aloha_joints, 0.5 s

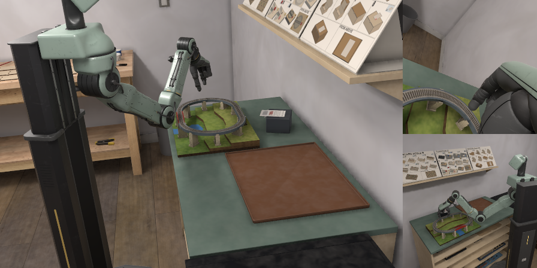R joints -71 46 97 2 -103 -14, 292 655 200, 14 2 -99, 12 99 4, 39, tips 20 16 149, 20 95 150, 8 53 89, -13 49 80. Torso joints 580. Base. Camera 744 -1348 876, -21 88 -42, 98 20 -6
[-1.235, 0.800, 1.685, 0.027, -1.789, -0.247, 0.34, 0.020, 0.016, 0.149, 0.020, 0.095, 0.150, 0.008, 0.053, 0.089, -0.013, 0.049, 0.080, 0.580, 0.000, 0.000, 0.000]

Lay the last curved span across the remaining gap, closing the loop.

[-1.235, 0.805, 1.688, 0.027, -1.810, -0.247, 0.34, 0.020, 0.016, 0.149, 0.020, 0.096, 0.150, 0.008, 0.053, 0.089, -0.013, 0.049, 0.080, 0.580, 0.000, 0.000, 0.000]
